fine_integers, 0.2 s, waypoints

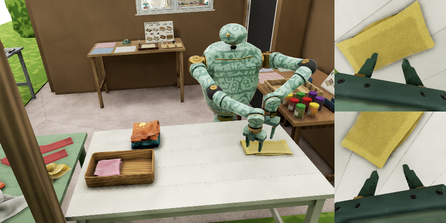R 600 -13 875, -10 10 -99, 71 70 0, 58. L 499 93 878, 10 -9 -99, -71 -71 -1, 58. Base. Camera 1695 -518 1736, -88 4 -48, 7 100 -5
59998,-1312,87496,-11663,-27745,-794,5841,49935,9280,87757,28579,-11816,1974,5843,0,0,0

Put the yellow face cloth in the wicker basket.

59224,-809,87293,-9640,-28320,-734,5841,48915,7294,87564,29336,-9719,2261,5897,-6,-2,-1
